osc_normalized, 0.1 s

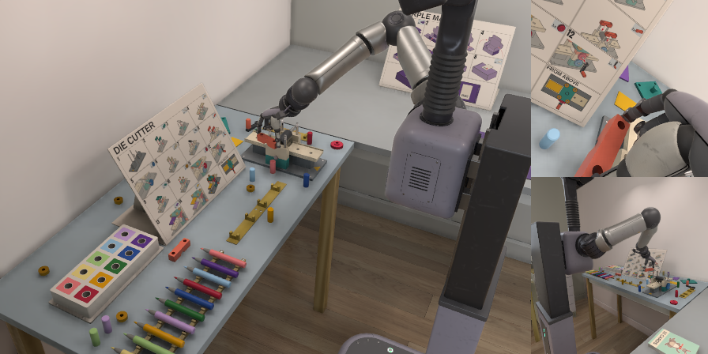R 526 -143 137, 4 17 -99, 96 -30 -1, 47, tips 12 -2 105, 13 77 106, 5 38 53, -8 36 47. Base. Camera -120 1081 1007, 38 -71 -59, -88 -47 0

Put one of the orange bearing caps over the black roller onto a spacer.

[-0.001, -0.074, 0.024, -0.002, -0.006, 0.094, 0.22, 0.000, 0.000, 0.000, 0.000, 0.000, 0.000, 0.000, 0.000, 0.000, 0.000, 0.000, 0.000, 0.000, 0.000, 0.000]
